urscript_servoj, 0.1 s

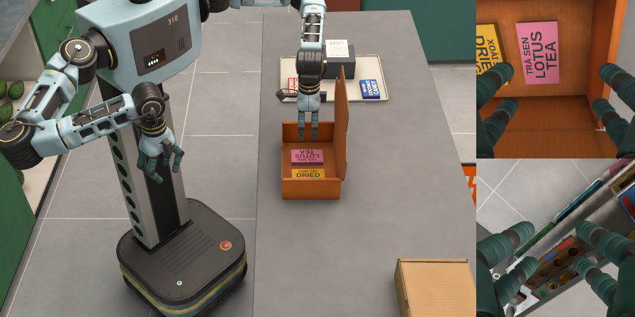R joints 63 67 -60 135 86 -100 -26, 349 -223 1060, 0 0 -100, 0 100 0, 34, tips 19 -25 131, 19 25 131, -19 25 131, -19 -25 131. L joints 81 58 -93 110 81 -81 3, 446 230 973, 1 0 -100, -64 77 -1, 71, tips 19 44 131, 19 -43 131, -19 -44 131, -19 44 131. Torso joints 785. Base. Camera 1267 -778 2070, -55 48 -68, 70 71 -5
servoj([1.1020, 1.1770, -1.0484, 2.3523, 1.5060, -1.7509, -0.4503]) # right
rq_move(178) # right
set_thumb([0.019, -0.025, 0.131]) # right
set_index([0.019, 0.025, 0.131]) # right
set_middle([-0.019, 0.025, 0.131]) # right
set_ring([-0.019, -0.025, 0.131]) # right
servoj([1.4084, 1.0140, -1.6252, 1.9224, 1.4145, -1.4085, 0.0461]) # left
rq_move(92) # left
set_thumb([0.019, 0.044, 0.131]) # left
set_index([0.019, -0.043, 0.131]) # left
set_middle([-0.019, -0.044, 0.131]) # left
set_ring([-0.019, 0.044, 0.131]) # left
set_torso([0.785])
set_base([0.000, 0.000, 0.0000])

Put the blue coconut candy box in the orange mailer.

servoj([1.1025, 1.1769, -1.0482, 2.3534, 1.5058, -1.7517, -0.4492]) # right
rq_move(177) # right
servoj([1.4082, 1.2919, -1.6209, 2.1524, 1.4203, -1.4218, -0.1440]) # left
rq_move(87) # left
set_thumb([0.019, 0.045, 0.131]) # left
set_index([0.019, -0.045, 0.131]) # left
set_middle([-0.019, -0.045, 0.131]) # left
set_ring([-0.019, 0.045, 0.131]) # left
set_base([0.000, 0.000, -0.0001])
